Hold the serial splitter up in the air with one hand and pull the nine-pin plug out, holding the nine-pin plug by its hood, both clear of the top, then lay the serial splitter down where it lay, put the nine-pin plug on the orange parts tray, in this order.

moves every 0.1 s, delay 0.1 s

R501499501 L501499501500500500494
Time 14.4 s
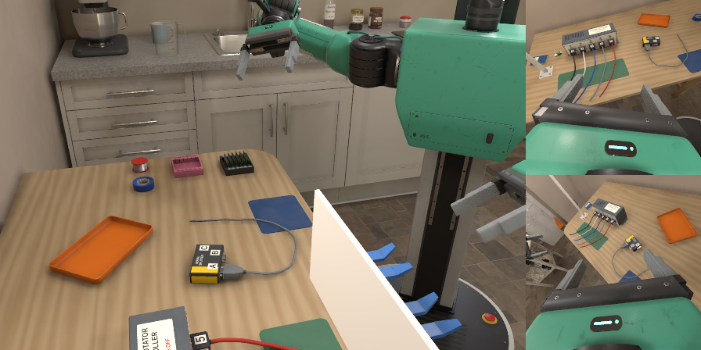C527 R502573514481555419411525537110e509571647 L577599407416553493508525597110e701619426

R498507496501499501500 L494501504501499499500
R494519488503497502497 L483505508502498498494
R489530482504495502500 L472509511503498497500
R485536478505494502500 L466511514503497497494
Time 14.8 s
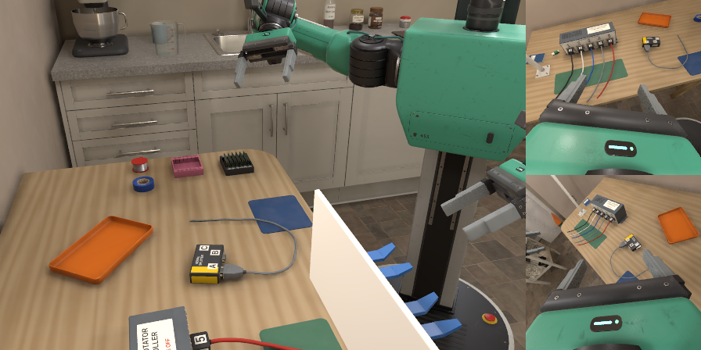C527 R500579511483557420409522535107e507570645 L572601409417555493507522597098e698619425

R484539477505494503500 L463511516504496496500
R486540476505494504496 L463511517504496496494
R486539476506494503500 L463511517504496496500
R486539476506493503500 L463511517504496496493
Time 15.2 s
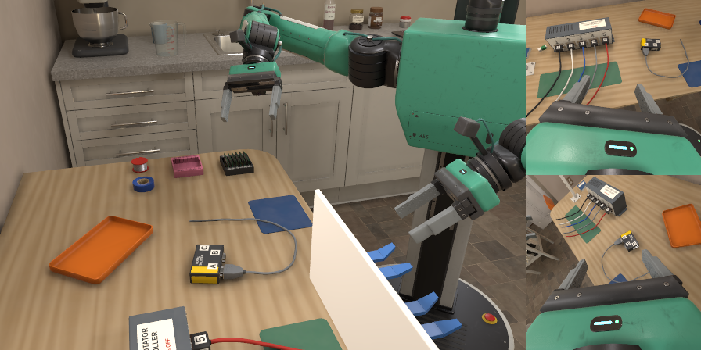C527 R492598499489563423405515527103e494569633 L553607416421561492502515599086e678619424

R485540476505493503500 L462511517504496496500
R485540477505494504497 L462511517504496496494
R485539477506494504500 L463511517504496496500
R486539476506494503500 L464511517504496497494
